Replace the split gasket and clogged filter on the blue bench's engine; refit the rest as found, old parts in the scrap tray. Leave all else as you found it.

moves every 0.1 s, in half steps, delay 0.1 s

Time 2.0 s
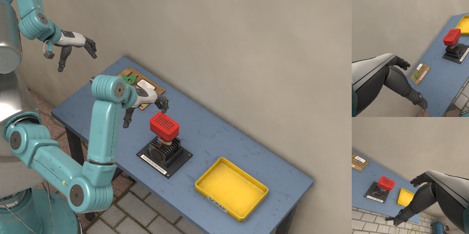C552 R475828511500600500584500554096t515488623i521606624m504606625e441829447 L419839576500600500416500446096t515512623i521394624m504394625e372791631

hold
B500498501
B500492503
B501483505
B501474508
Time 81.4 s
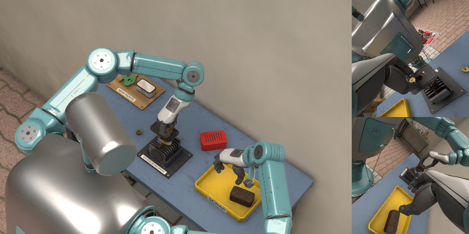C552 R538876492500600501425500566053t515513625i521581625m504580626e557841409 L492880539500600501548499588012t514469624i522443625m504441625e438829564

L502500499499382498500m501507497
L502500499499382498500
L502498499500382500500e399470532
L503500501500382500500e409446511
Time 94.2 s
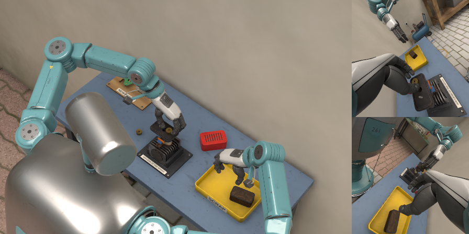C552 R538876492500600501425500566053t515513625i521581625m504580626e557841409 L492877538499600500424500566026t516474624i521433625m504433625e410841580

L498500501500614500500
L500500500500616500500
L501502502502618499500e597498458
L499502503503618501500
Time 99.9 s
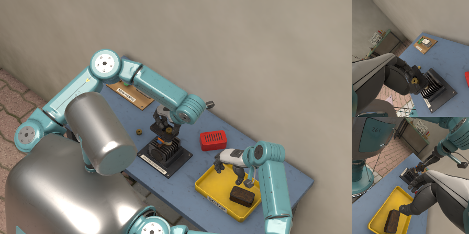C552 R538876492500600501425500566053t515513625i521581625m504580626e557841409 L493878539500600500571500430027t515474624i521433625m504432625e447818550

L502496499499562498500e473456496
L502494499499598498500e451434499
L499496498500614500500
L501500497500618500500
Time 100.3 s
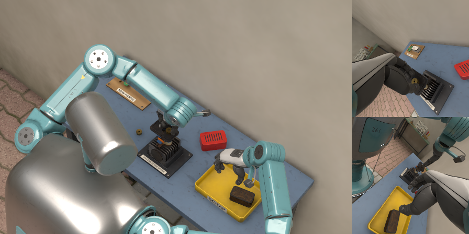C552 R538876492500600501425500566053t515513625i521581625m504580626e557841409 L493877539501600500538500408026t515474624i521433625m504432626e442811550

L502500499500618500500
L501500497500616500500
L498500497498616501500
L499500498500616500500e410540566
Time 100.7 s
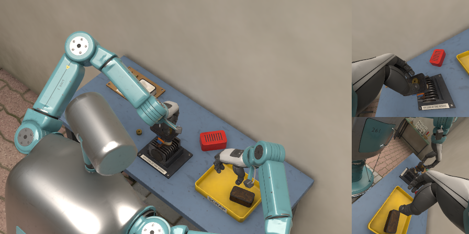C552 R538876492500600501425499566053t515513625i521581625m504580626e557841409 L493877538500600500445500416026t515474624i521433625m504432626e422812566

L499500498500612500500
L499500498500608500500
L498500501498602501500e440548536
L498500501498596501500
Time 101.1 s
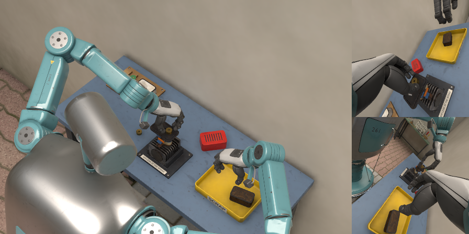C552 R538876492500600501425500566053t515513625i521581625m504580626e557841409 L493877538499600500402500482026t515474624i521433625m504432626e407822576

L500500500500594500500
L500500500500592500500e506580523
L499500503500592500500e531600518
L497502502500600500500
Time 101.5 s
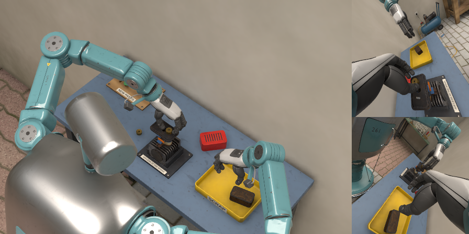C552 R538876492500600501425500566053t515513625i521581625m504580626e557841409 L492877538499600500409499541026t515474624i521433625m504432626e406832579

L497504502500610500500
L498500501500614500500
L500500500500616500500e595512465
L501500502502618499500e598490455
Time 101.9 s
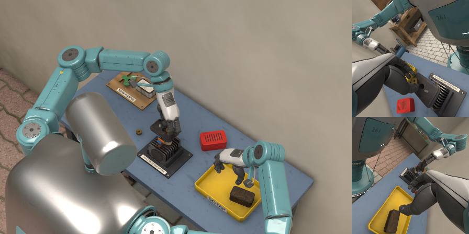C552 R538876492500600501425500566053t515513625i521581625m504580626e557841409 L492877538500600500463500593026t515474624i521433625m504432626e419846578

L499500503503618501500e598478445
L499502503503618501500e587454439
L501500502503618501500e577432431
L501502502504618499500e565414425
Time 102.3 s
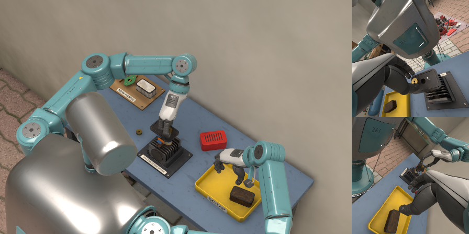C552 R538876492500600501425500566053t515513625i521581625m504580626e557841409 L492877539500600499555501583026t515474624i521433625m504432626e442838563

L502506503504618499500t500497500i500502500m500503500e550404418
Re500500500 L501510504502618499500t500495500i500505500m500506500e534420426
L502512503502610499500t500495500e521452449
L501510502500568500500t500495500i500505500m500506500e509480477
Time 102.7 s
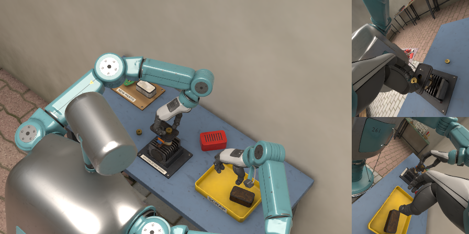C552 R538876492500600501425500566053t515513625i521581625m504580626e557841409 L492879539500600500599500513020t515471625i521436625m504436626e450822549

L500504500500522500500t499500500i500505500m500506500e501494494
L500502500500492500500t499501500i500505500m500506500
L500502500502474499500i500505500m500501499
L499502498502438499500t500497499i500502500m500502499e489528527
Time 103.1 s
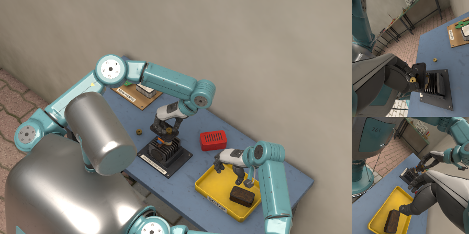C552 R538876492500600501425500566053t515513625i521581625m504580626e557841409 L492880539500600500600500496016t515472625i521441626m504441626e450822548

L499502498500402500500t501489497i499504498m500505498
L500502500497386499500t502481494i499509496m500507497
L499500498499382498500t503477492i499513494m500509496
L499500498500382500500t503479493i499513495e426518569
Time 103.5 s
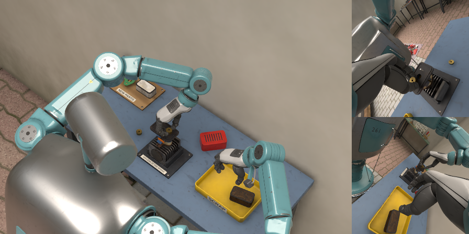C552 R538876492500600501425500566053t515513625i521581625m504580626e557841409 L492880539500600500578499563013t515469624i521442625m504441626e443827559

L499500498500382500500e417528573
L501498497500382500500t502479493
L502498499499380498500e397488551
L502500499499380498500e397462534
